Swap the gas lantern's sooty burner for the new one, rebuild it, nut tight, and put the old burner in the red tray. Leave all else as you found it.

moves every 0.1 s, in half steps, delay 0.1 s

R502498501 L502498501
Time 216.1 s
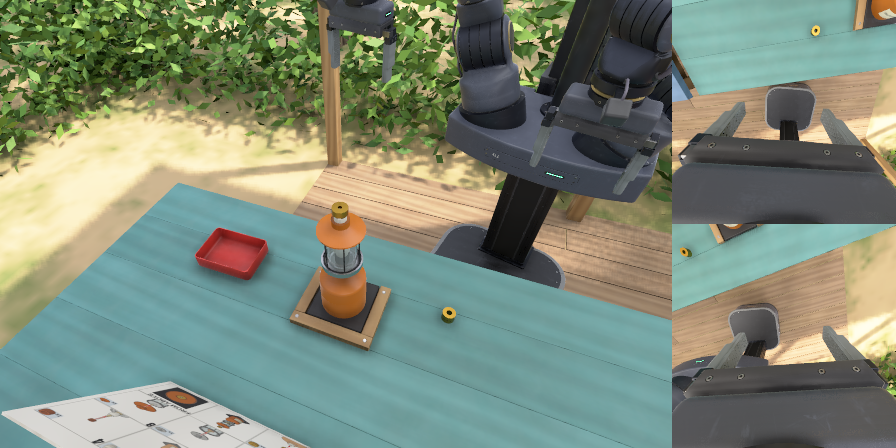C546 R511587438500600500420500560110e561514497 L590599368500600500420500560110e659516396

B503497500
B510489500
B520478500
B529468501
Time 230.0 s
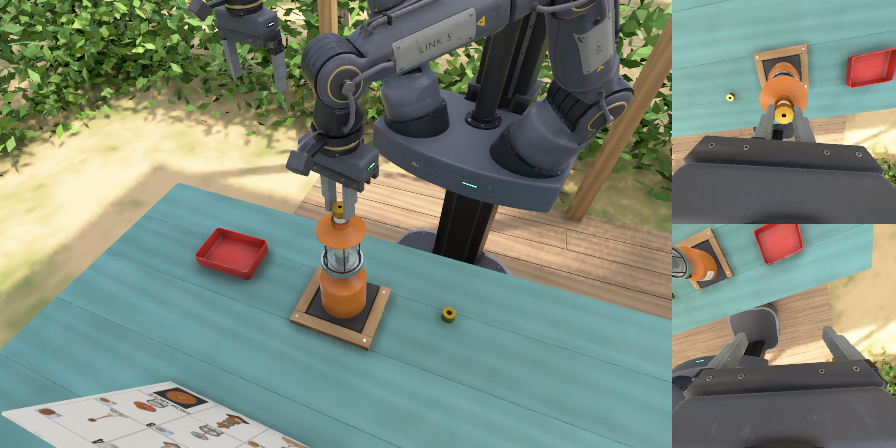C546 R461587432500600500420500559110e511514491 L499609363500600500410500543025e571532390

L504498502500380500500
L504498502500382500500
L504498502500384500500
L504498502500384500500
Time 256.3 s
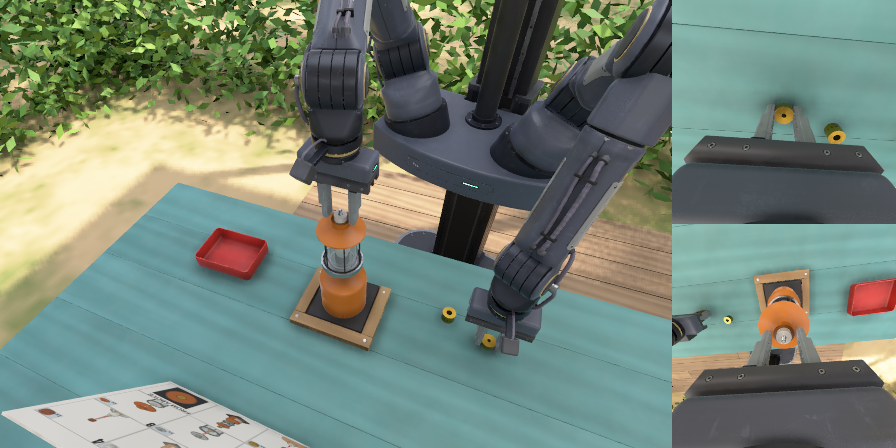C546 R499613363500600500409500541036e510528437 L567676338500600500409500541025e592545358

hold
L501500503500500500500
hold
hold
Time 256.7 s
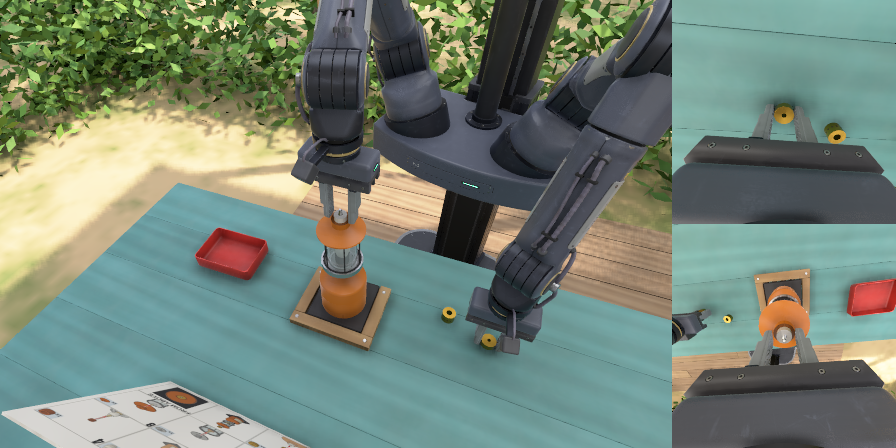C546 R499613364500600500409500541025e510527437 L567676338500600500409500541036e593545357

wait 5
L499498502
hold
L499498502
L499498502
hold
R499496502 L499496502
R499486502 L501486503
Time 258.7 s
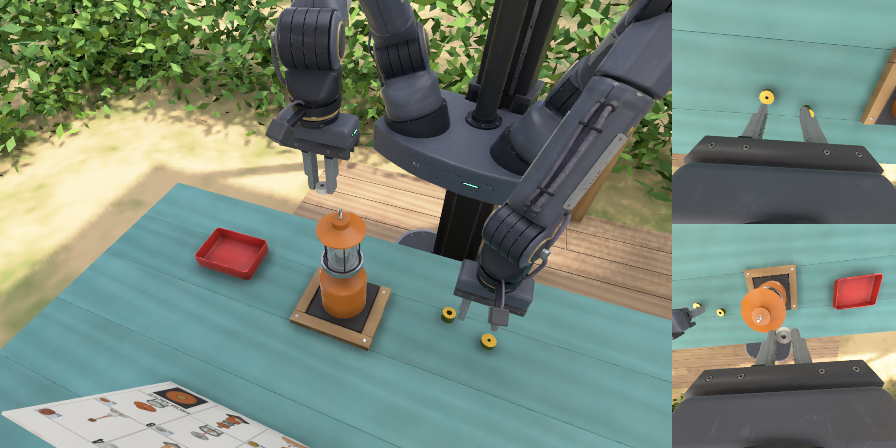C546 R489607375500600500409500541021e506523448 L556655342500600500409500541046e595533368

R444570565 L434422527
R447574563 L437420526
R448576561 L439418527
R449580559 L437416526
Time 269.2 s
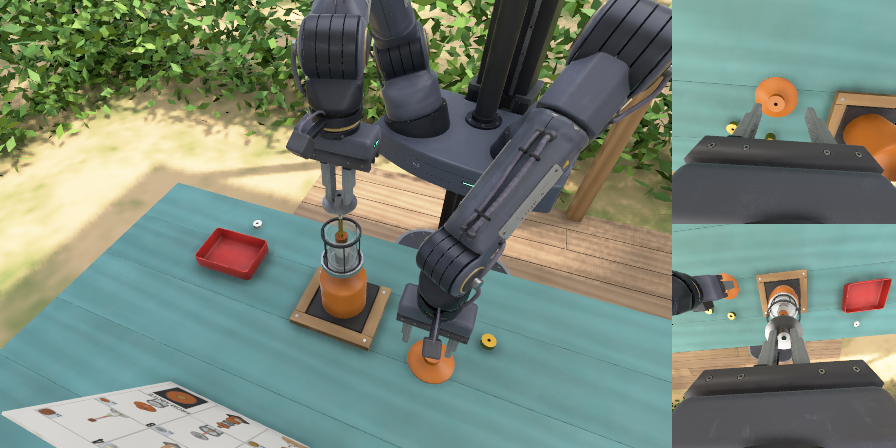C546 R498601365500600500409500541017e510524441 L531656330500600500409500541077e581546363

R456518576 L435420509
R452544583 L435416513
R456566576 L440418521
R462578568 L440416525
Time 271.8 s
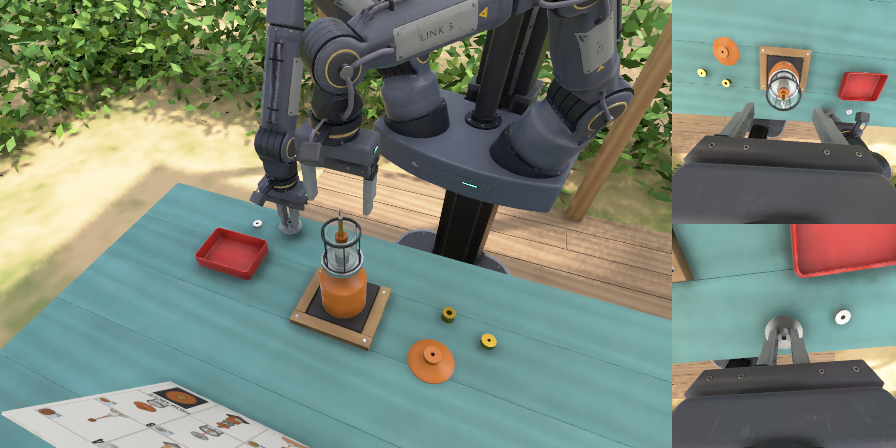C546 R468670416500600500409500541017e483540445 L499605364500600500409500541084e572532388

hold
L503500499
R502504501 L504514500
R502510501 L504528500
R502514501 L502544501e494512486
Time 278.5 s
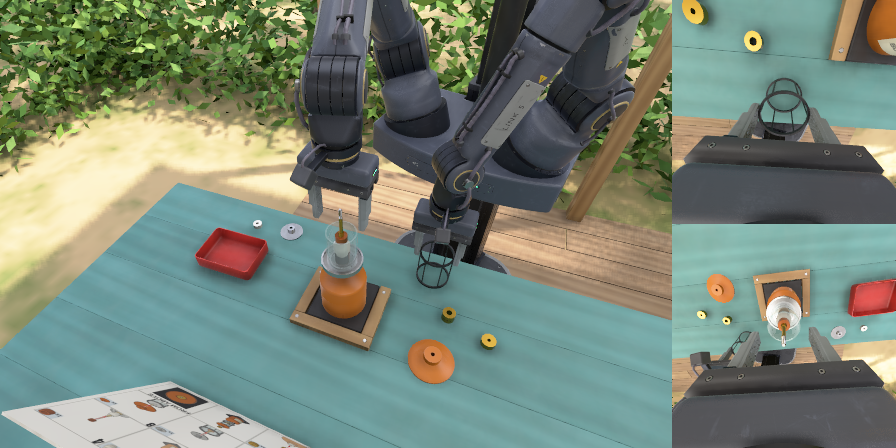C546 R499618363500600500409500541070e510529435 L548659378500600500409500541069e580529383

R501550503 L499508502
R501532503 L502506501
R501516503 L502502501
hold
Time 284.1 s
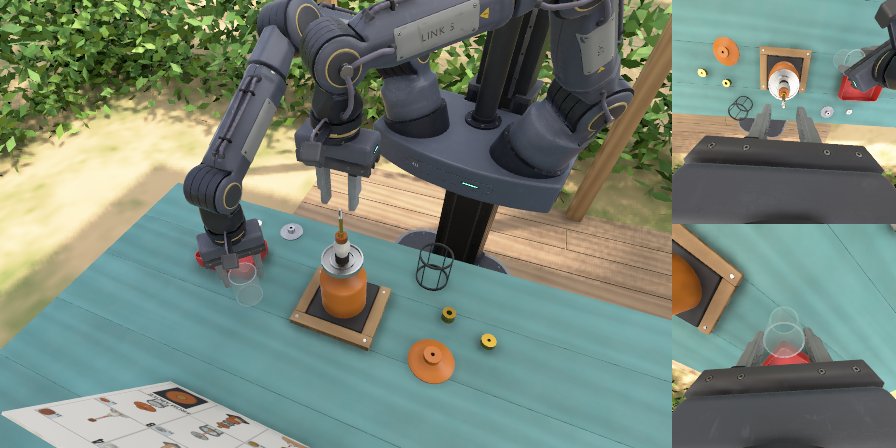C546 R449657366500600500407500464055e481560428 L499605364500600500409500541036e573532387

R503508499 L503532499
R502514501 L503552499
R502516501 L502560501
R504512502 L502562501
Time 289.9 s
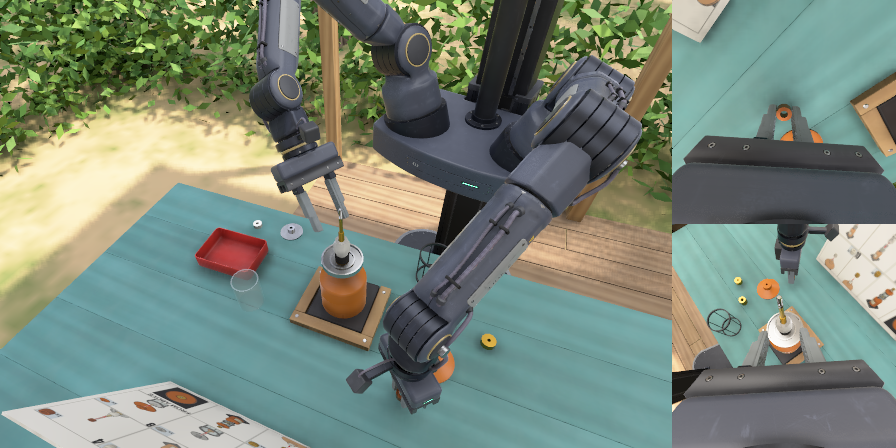C546 R496624368536577447417500444044e477537465 L523673313500600500464500593021e576571353

R520538474 L502512501
R519536476 L502508501
R515526481 L504506502
R511518488 L504506502
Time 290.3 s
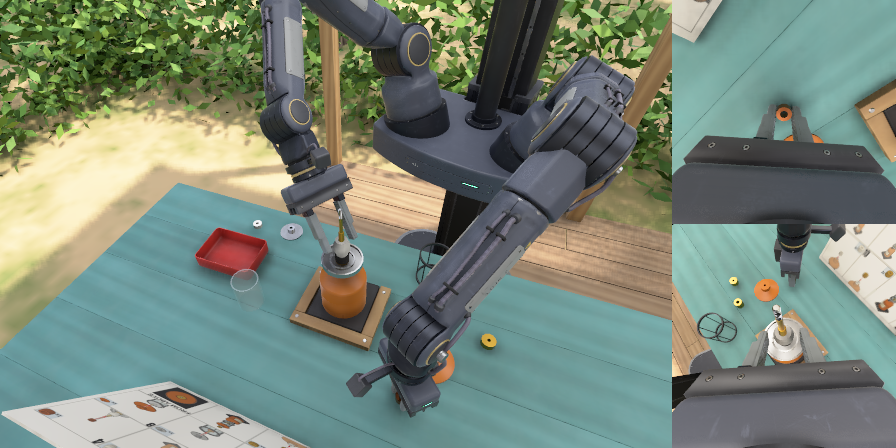C546 R500632362536577447418500443044e476541458 L523675313500600500464500593021e575572352

R507510495
L501500503
R502498501
R502498501500500500497 L501498503500500500513
hold
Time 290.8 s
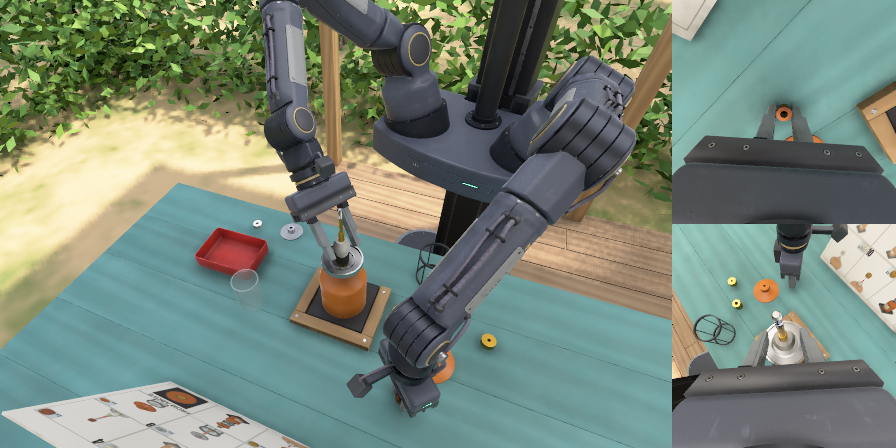C546 R500633362536577447417500444044e476542456 L523676313500600500464500593021e575573352

hold
R501498503
R501498503500500500497
hold
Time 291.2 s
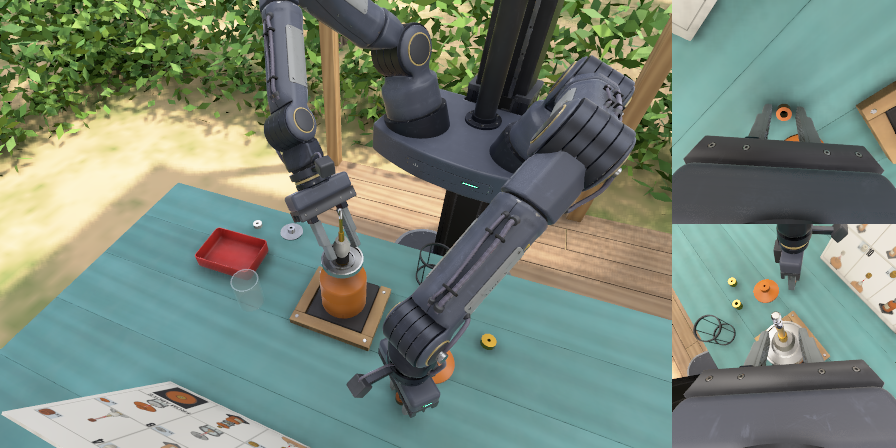C546 R500633362536577447417500444038e476542457 L523676313500600500464500593034e575573352

R502498501500500500497
hold
R502498501500500500497
hold
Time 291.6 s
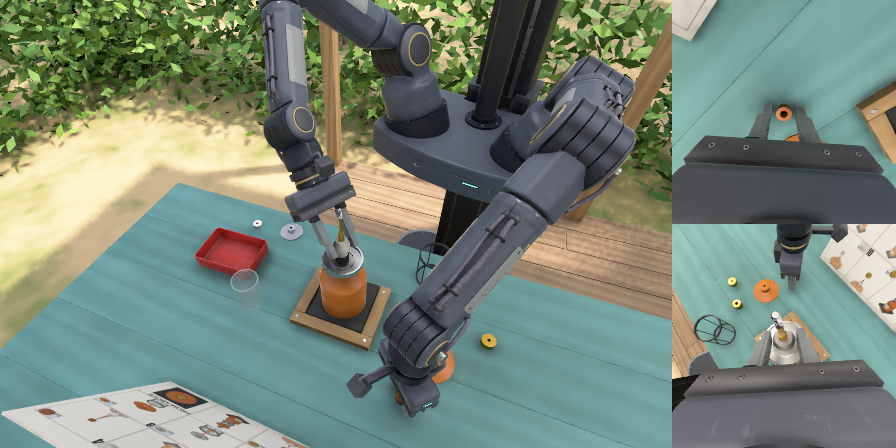C546 R500633362536577447417500444032e476542456 L523676313500600500464500593034e575573352

R502498501500500500497
hold
R502500501500500500497
hold
hold
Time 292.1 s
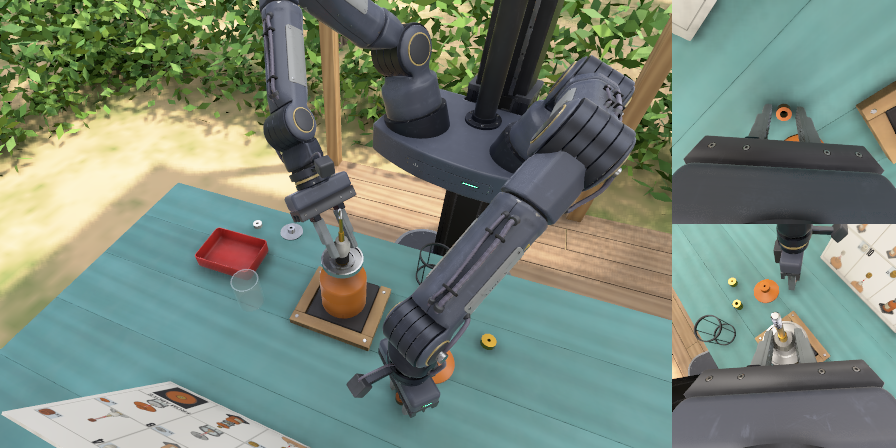C546 R500633361536577447417500444029e476542456 L523676313500600500464500593034e575573352

hold
R501490503 L502488501
R501478503 L502476501e510490498
R502458501 L502460501
R502444501 L504454502499500502506
R502428501 L511458510501508507500
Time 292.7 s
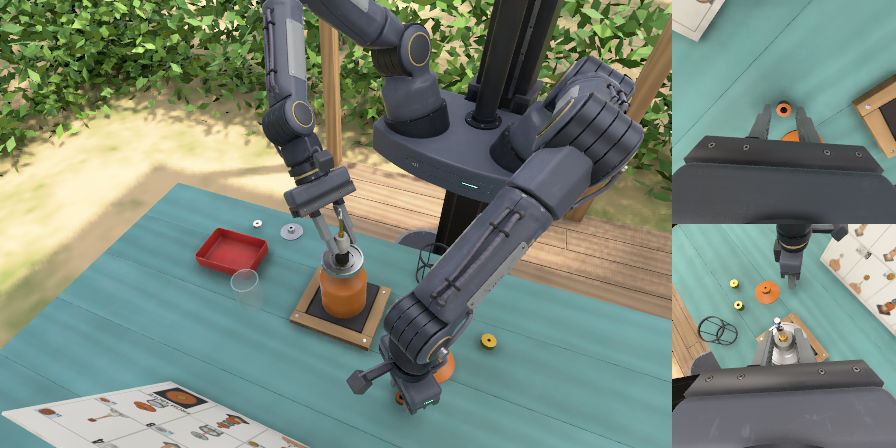C546 R500627362536577447418500443029e478538459 L523670313500600500464500593034e577568352

R502422501 L520470522502516514500
R502418501 L532474530502522519500
R502418501 L537472537501526523500
R502420501 L541474539501526525500
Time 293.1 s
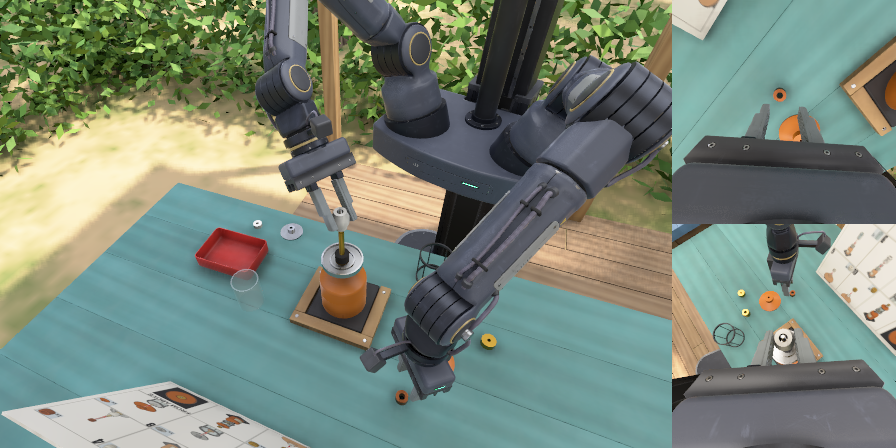C546 R500611362536577447417500444028e483531464 L528664318490599501476496597040e589557351

R499430506 L542480540501526525500
R492460529 L541486542501528523500
R480494555498498499500 L543490543503528524500
R475536570498496499500 L545494544503526524500
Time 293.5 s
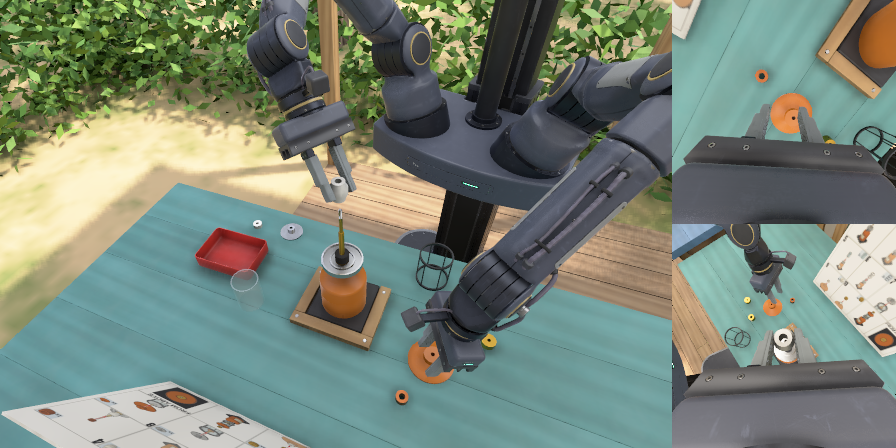C546 R499600365536577447417500444028e486527471 L536660326473596506497493600040e607552349

R474568572500496500500 L545496544501526523500
R479590563500496500500 L544498545501528523500
R480600555500496500500 L544502545503528524500
R481604549500496500500 L545506544503528524500
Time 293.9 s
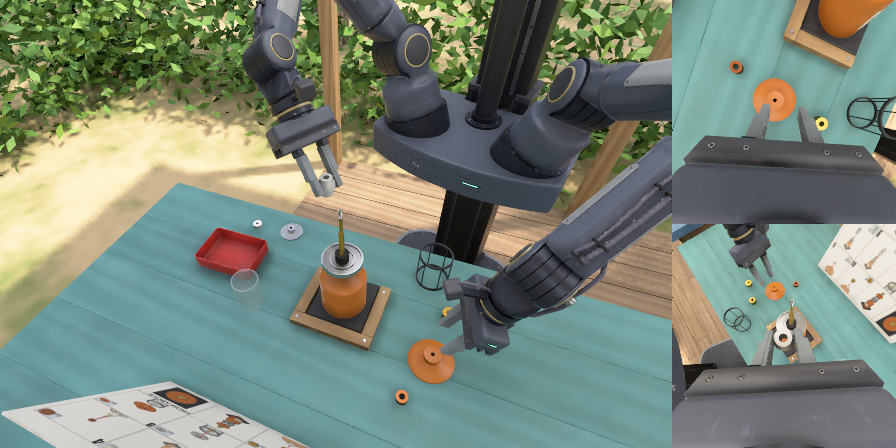C546 R494615379538576448419500441028e481531477 L545660335459590513518494598040e626554347

R483604545500496500500 L545508544503528524500
R487604543 L545510544501528523500
R487604543502496501500 L543510543501526523500
R486606545502496501500 L535510536501522521500
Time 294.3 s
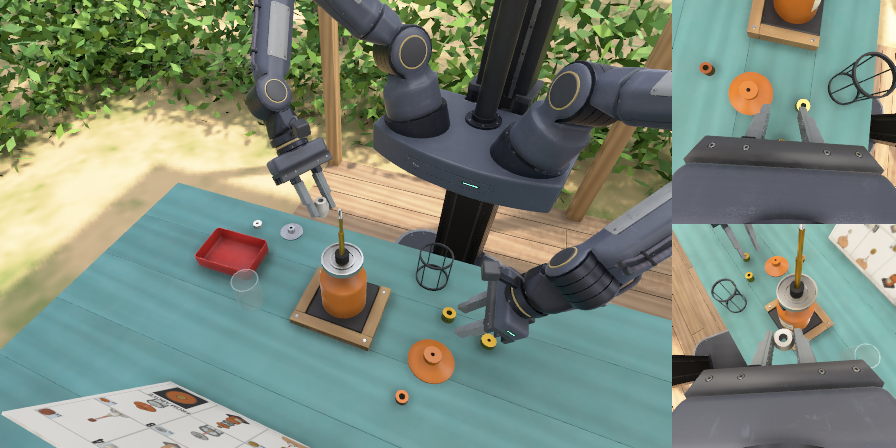C546 R490637388540576449421500439028e470543477 L554662344448582524537497593040e645564347

R483602545499496502500 L526508527502516514500
R482602547 L514504516501510507500
R482598547500496500500
R485580542
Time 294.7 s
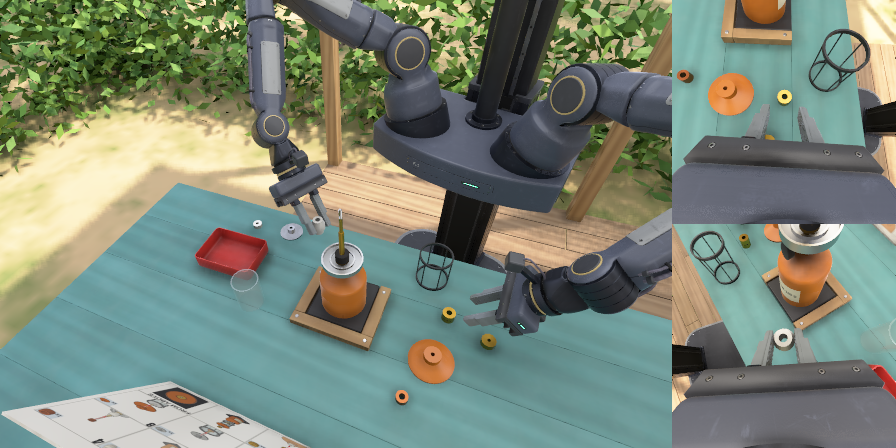C546 R487656396540576450422500437028e463554480 L559663349443577530546500589040e651569348

R490558533
R495528518
hold
hold
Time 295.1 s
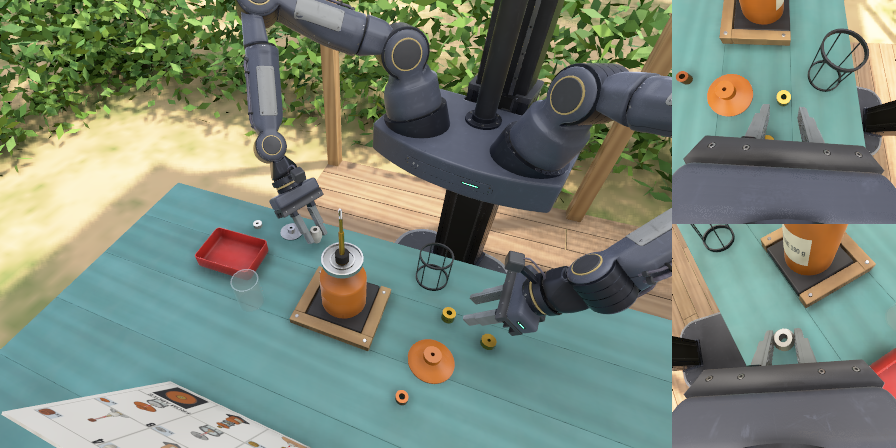C546 R485669402541576450423500436028e458565483 L559663349443577530547500588040e651569348

hold
hold
R502504501 L492504507
R499510502 L483512511
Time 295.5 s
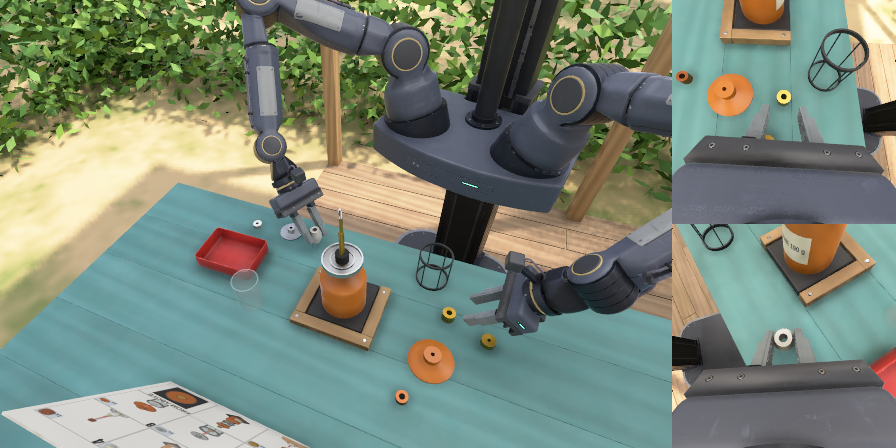C546 R485669402541576450423500436028e458565482 L558664349443577530547500588040e651569347

R499514502 L475520514
R499514502 L472528515
R501512503 L474532516
R501510503 L476532517
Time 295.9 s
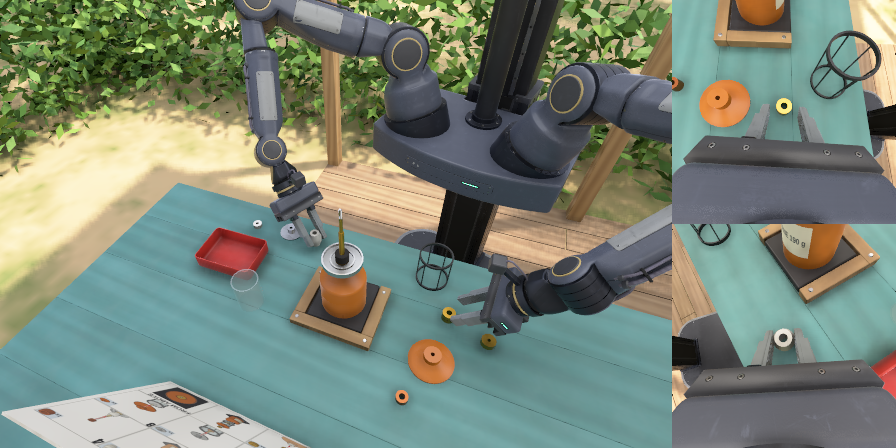C546 R484672402541576450423500436028e457568482 L553669352443577530547500588040e645573344

R502508501 L480524512
R502506501 L489516508
L495508504
hold
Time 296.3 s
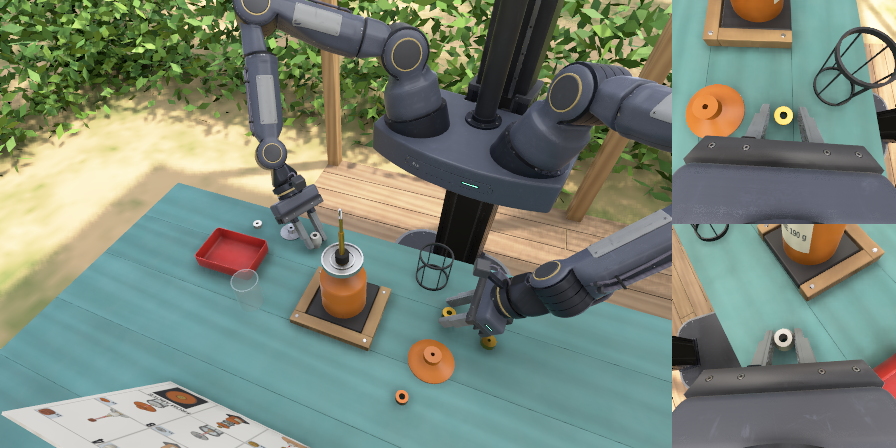C546 R484674402541576450423500436028e457569482 L550673354443577530547500588040e642576342

hold
hold
R502498501500500500514 L500498500500500500480
hold
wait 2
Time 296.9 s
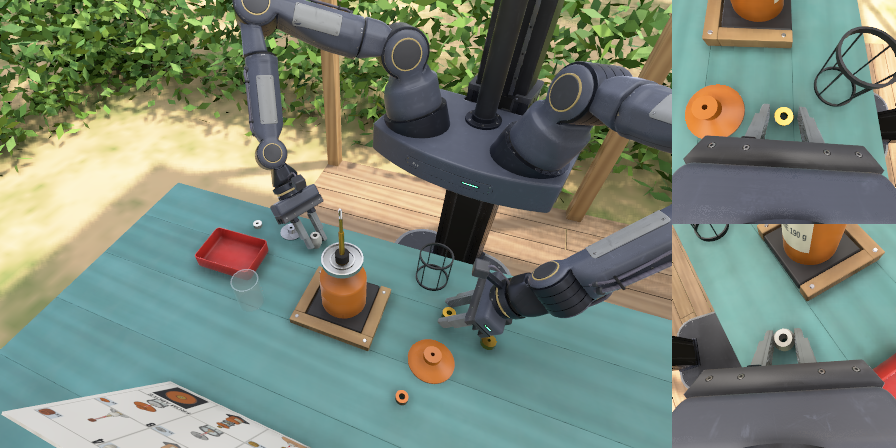C546 R484674402541576451423500436028e457569482 L549673353443577530547500588035e641576342

hold
hold
R497492505 L502490501
R490478515 L502476501
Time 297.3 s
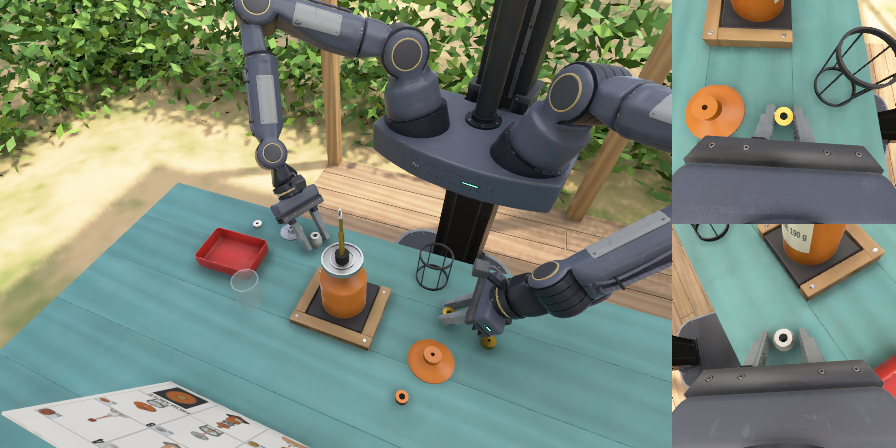C546 R484674402541576451423500436042e457568482 L549673353443577530547500588025e641576342

R481462524 L501460503
R474452532 L501448503
R483444520500500500497 L504440502
R498438495e522448500 L506432497
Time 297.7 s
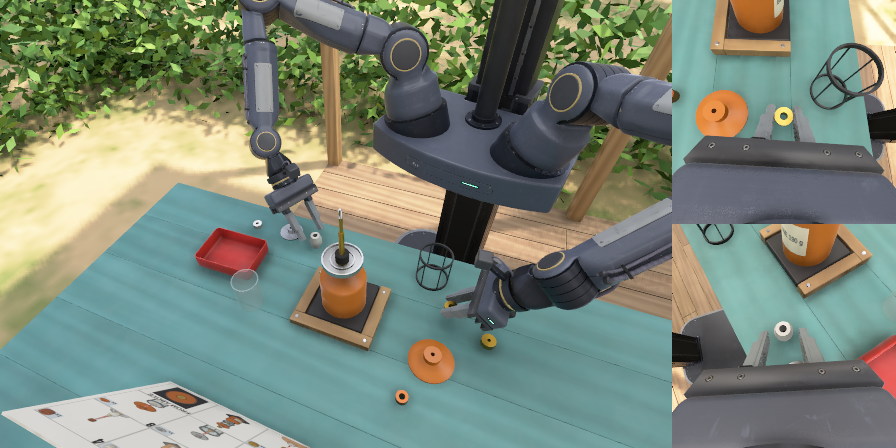C546 R480666407541577450423500436042e460560489 L550665354443577530547500588025e643568345

R514434464500502500500e523446473 L511422497502498501500
R522426444500504500500e526446464 L513408493
R527424435500506500500 L515400492
R529426432500506500500 L517398493
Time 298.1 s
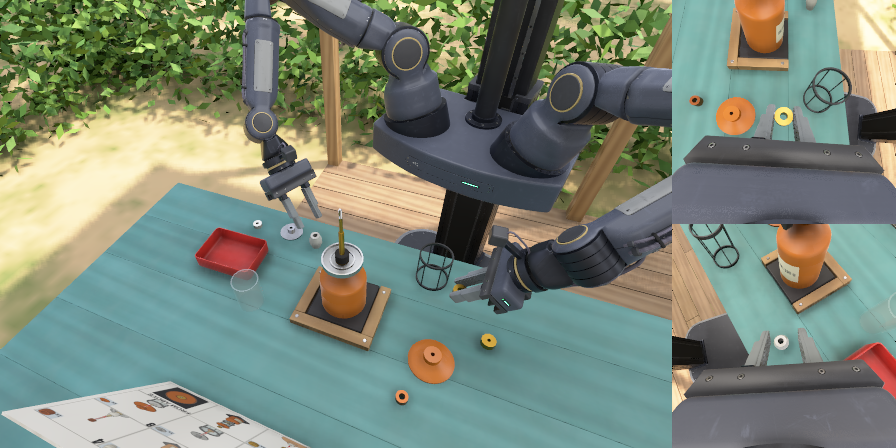C546 R483651399540577450422500438039e466549482 L552648352443577529546500589025e648556352

R530426430 L518396491500498500500
R530430430500504500500 L519398490
R530430425498506499500 L520396488
R530434425497506501500 L522400489
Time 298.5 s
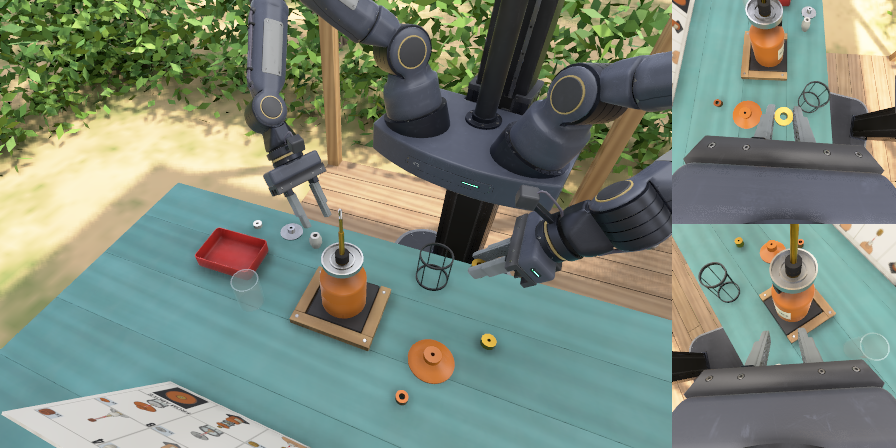C546 R488638386539577449420500440039e471542476 L555629350443577529545500589025e652546360

R528440433499504502500 L523410487e518466543
R523452447500504500500 L523432490
R513470466 L517460493499498502500
L508480497
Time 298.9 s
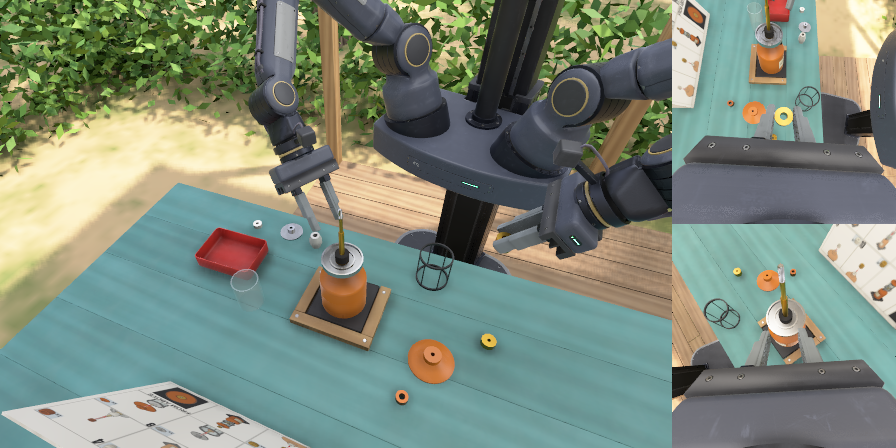C546 R494626371536577447418500443039e477536467 L560610347443577529545500589025e656537371

L502496501500500500500
R501500503
hold
hold
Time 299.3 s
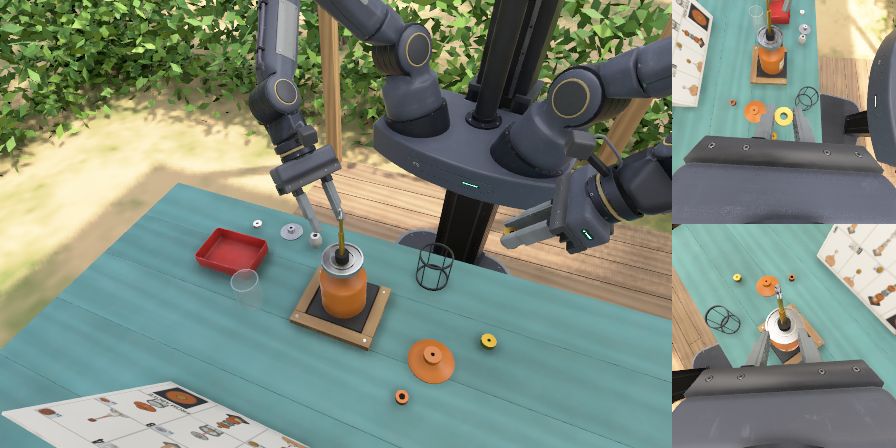C546 R494625370536577447418500443039e477536466 L560609347442577528544500590025e656537371

hold
R500500504
L501500503
hold
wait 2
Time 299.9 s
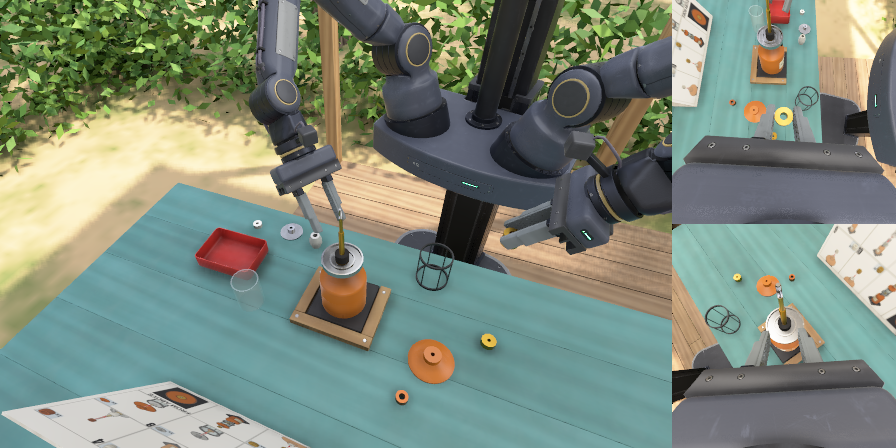C546 R494625370537577447418500443039e477536467 L561609347442577528544500590025e656537371

R505508494
R511520488
R515530481
R516534477
R520538474
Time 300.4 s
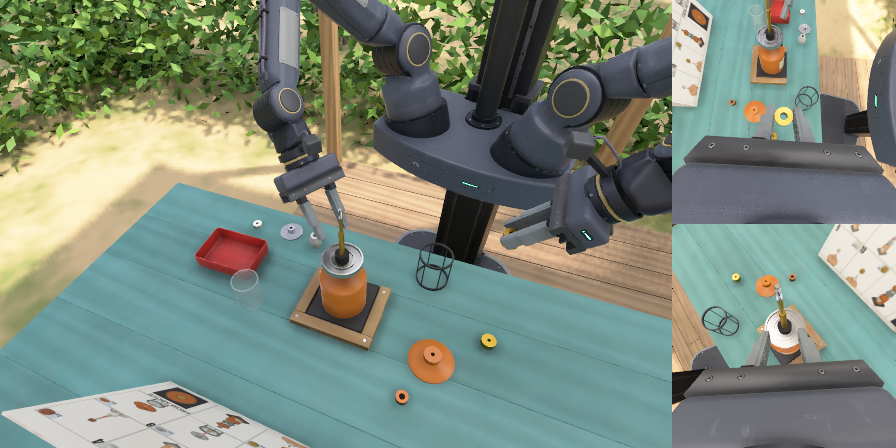C546 R496630367537577447418500443039e476540461 L561609347442577528544500590025e656537371

R519536476
R514528482
R510518489
R505508496
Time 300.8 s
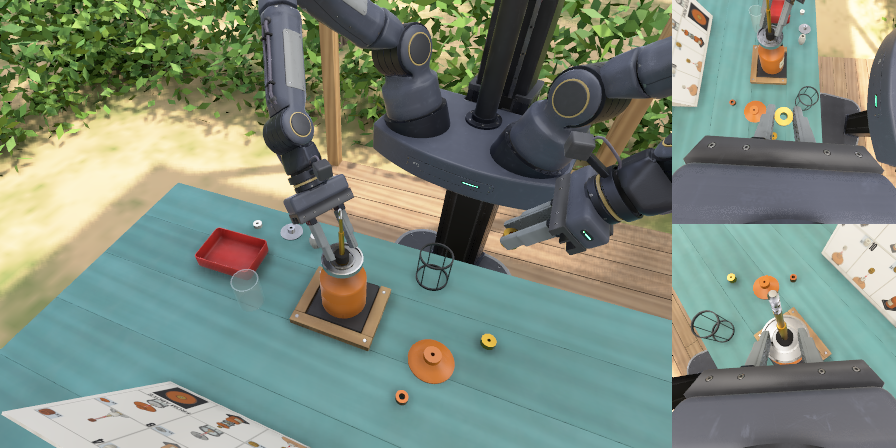C546 R500637362537577447418500443039e475544455 L561609347442577528544500590025e656537371

R503502499
hold
R499498502500500500481
hold
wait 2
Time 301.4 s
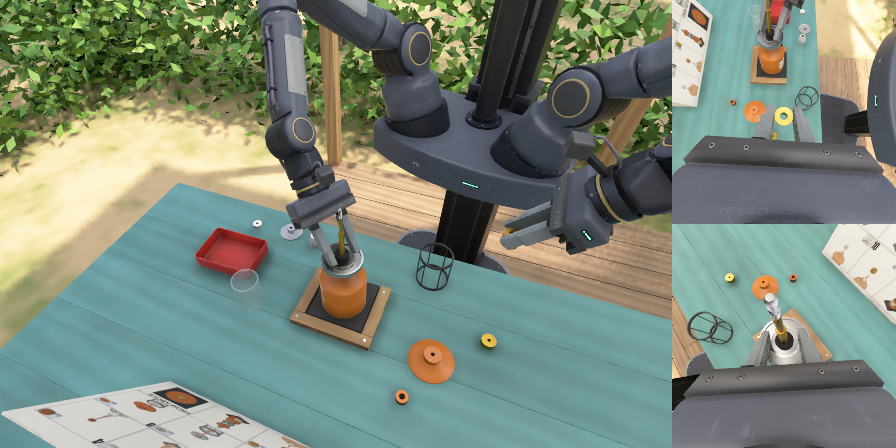C546 R500637362537577447418500443039e475544454 L561609347442577528544500590025e656537371

hold
hold
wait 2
R501488503 L494496503
R501474503 L483494507
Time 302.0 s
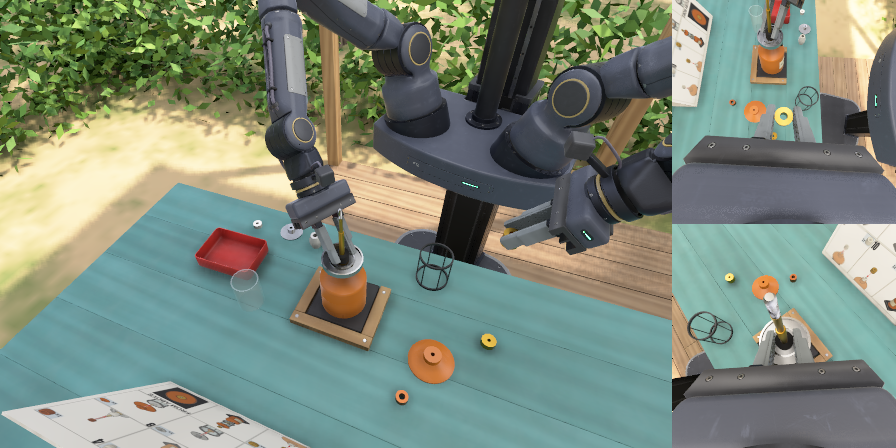C546 R500637362537577447418500443025e475544455 L560609347442577528544500590025e656537371

R502450501 L472492510
R501432503 L461490514
R501418503 L438484520
R501412503 L416480527
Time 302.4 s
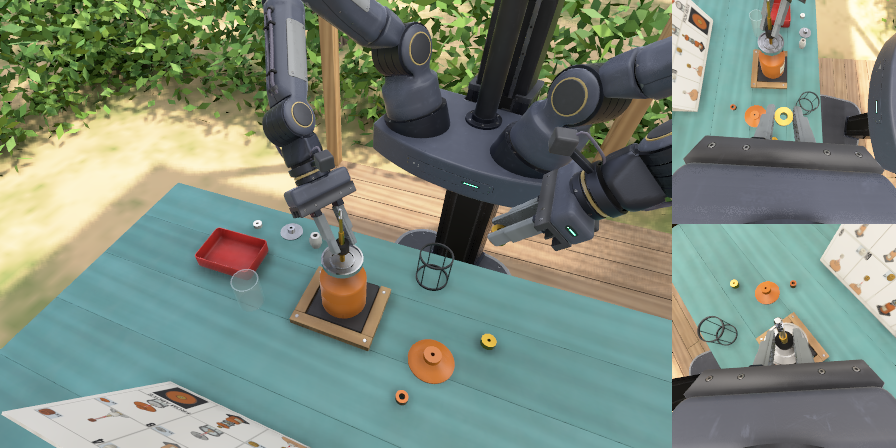C546 R500626362536577447418500443024e479537459 L554607349442577528544500590025e651537368

R502408501 L404478529
R502408501 L401476530
R501412503 L401478530
R497422505 L401480530
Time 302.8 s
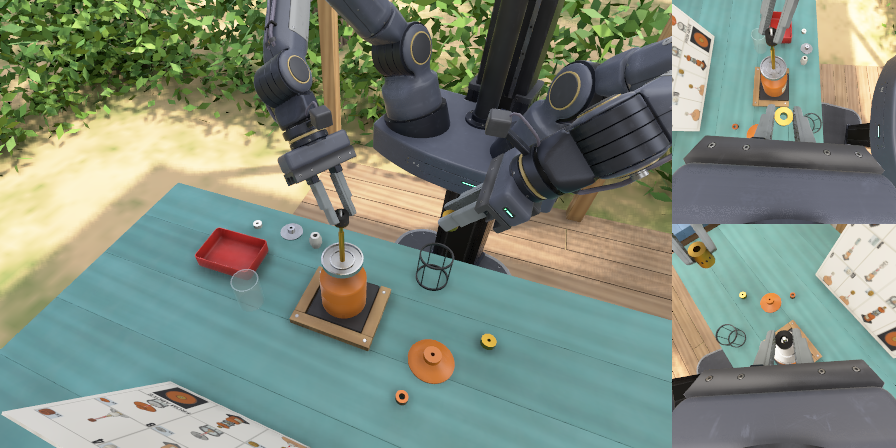C546 R500608362536577447418500443024e486529465 L533603354443577529545500589025e637537361

R475456518 L402484528
R452494536 L402488528
R433534546500502500500 L403496531
R429558546 L406502530
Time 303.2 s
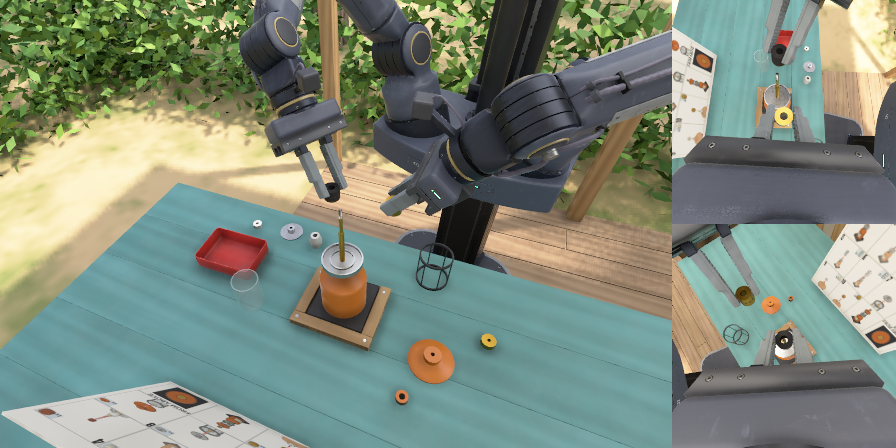C546 R494601366536577447418500443024e485528470 L513601360443577529545500589025e619539357

R427576545500502500500 L422508525
R430580545500502500500 L444512516
R433580542 L476508508
R434580540499502502500
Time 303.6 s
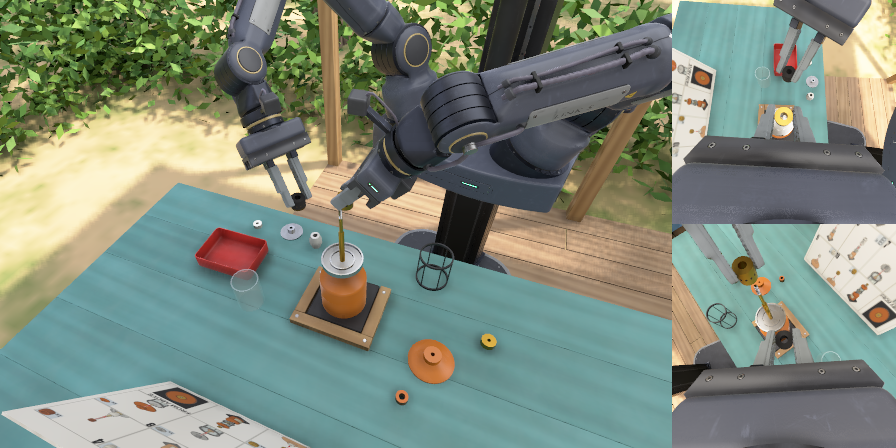C546 R478617375536577447417500445024e477536473 L497603364443577529545500590025e607541356

R432582539
R432580539500504500500 L502498501
R430580540
R428580539
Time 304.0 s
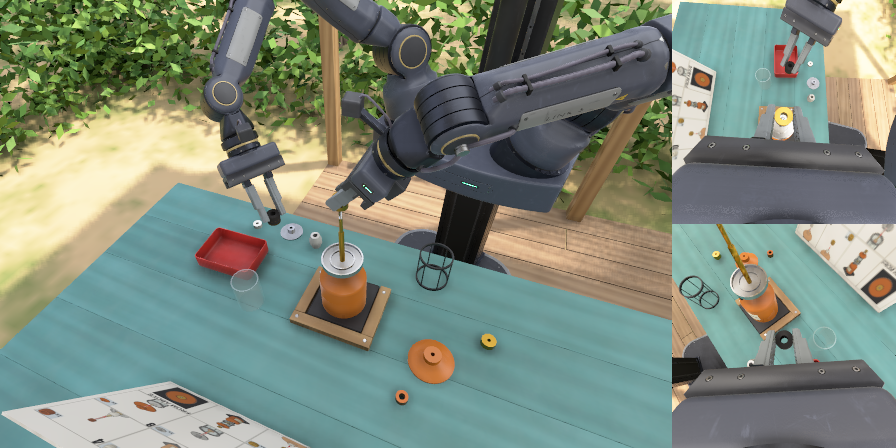C546 R464634383535576446416500446024e468547475 L497603364442577528544500590025e607541356

R428578539 L504498502
R428576539501502503500
R427574541
R425570540499504502500
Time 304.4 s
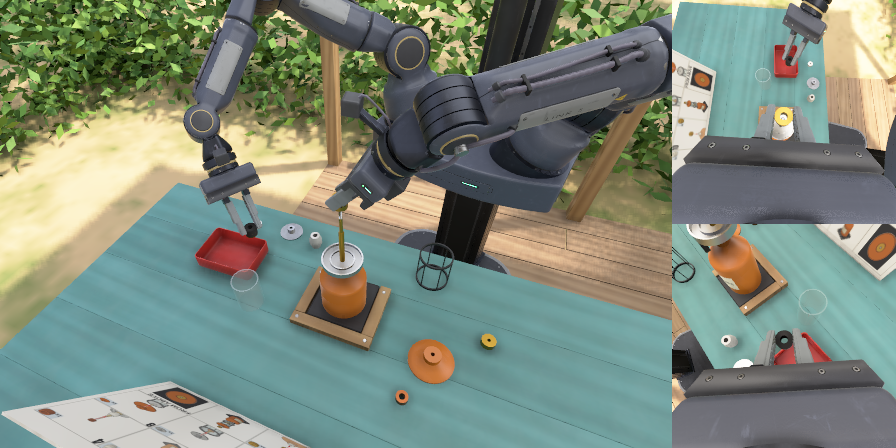C546 R448651391534577446415500447024e460560477 L497603364442577528544500590025e608541356

R438556533
R456538524500502500500
R478518511
hold
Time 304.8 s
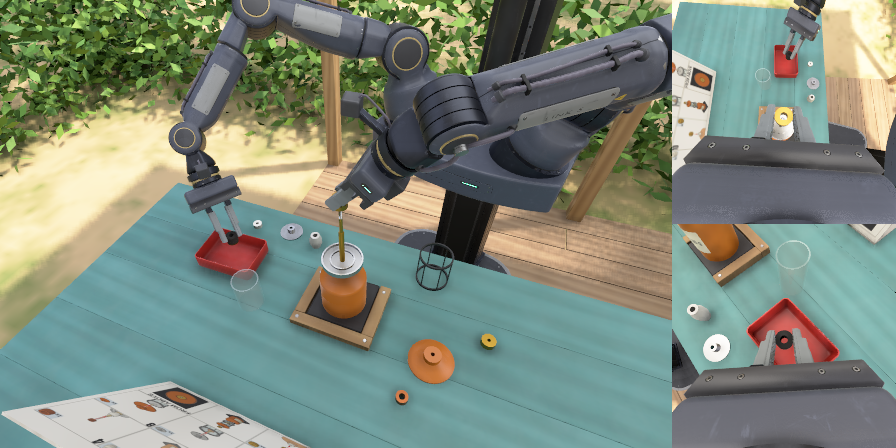C546 R436662397534576445415500448024e456570478 L497603364442577528544500590025e608541356

hold
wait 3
R503496499 L503498499
R504496497
Re501498489 L504498500
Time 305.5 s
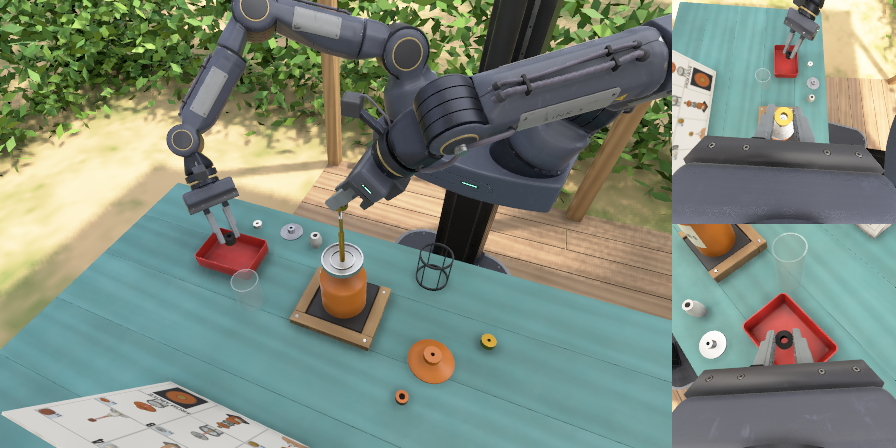C546 R436662397533577445415500448024e457570478 L497603364442577528544500590025e607541356

hold
R502496501
hold
R501500498 L502508501
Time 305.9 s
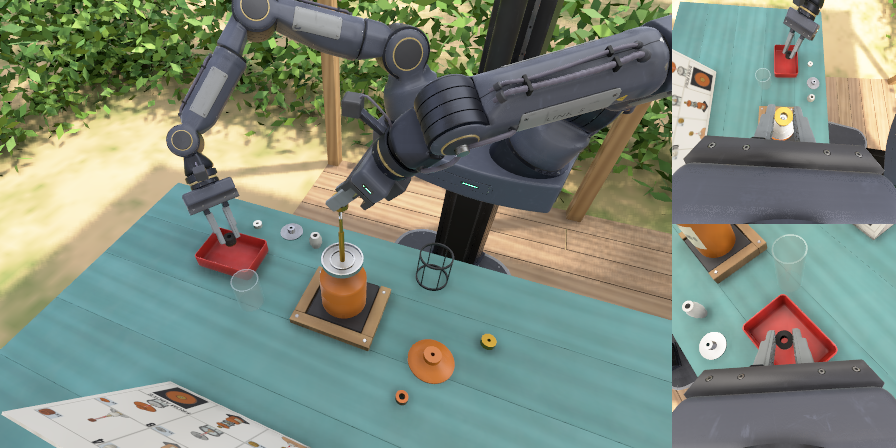C546 R436662397533577445415500448024e457569477 L497603364442577528544500590025e608542356

R500506491 L502522501
R498510486 L502542501
R498510486 L503556499
R499512488 L503556499
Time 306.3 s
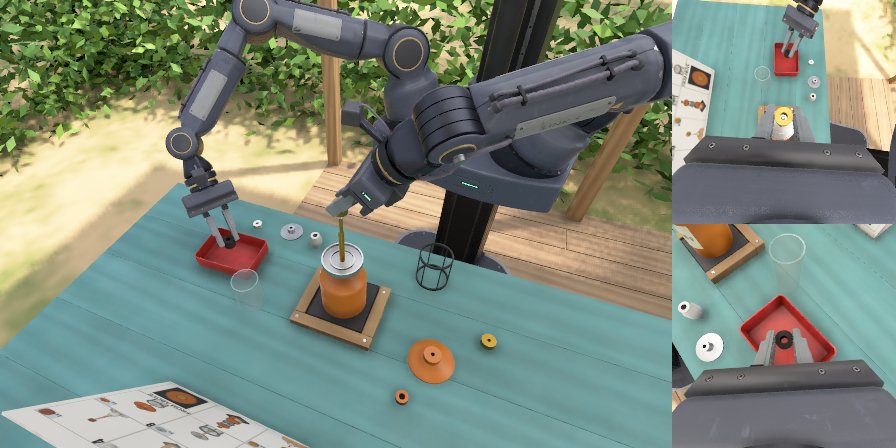C546 R435664395534577445415500448024e456572475 L497609364442577528545500590025e606544354

R500516491 L504550502
R501518494 L504538502
R501518498 L504532502
R502518501 L503540499
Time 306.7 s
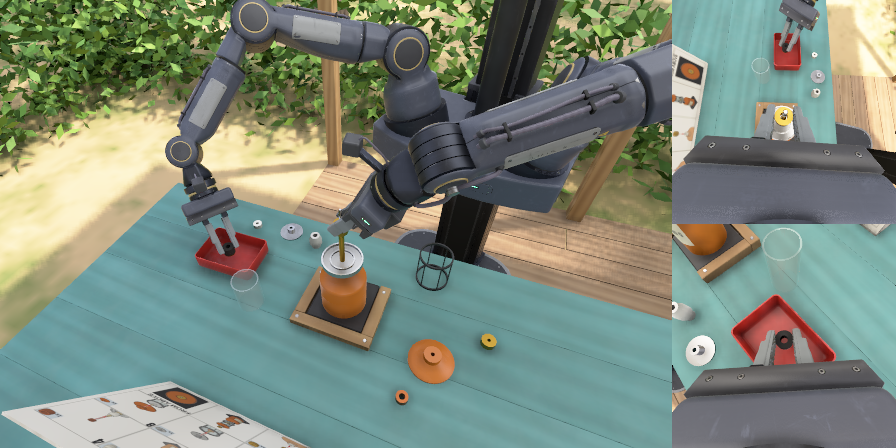C546 R435667393534577445415500448024e456575473 L497619364442577528544500590025e605548352

R502518501 L503556499
R502512501 L502564501
R502508501 L504562502
R502506501 L504548502
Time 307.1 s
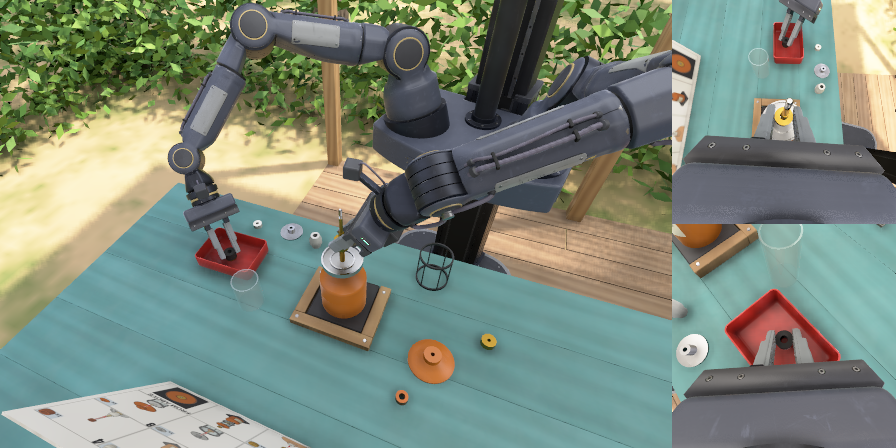C546 R435671393533577445415500448024e455577473 L497631364442577529545500590025e602554349

R502506501 L504534500
L503514499
hold
hold
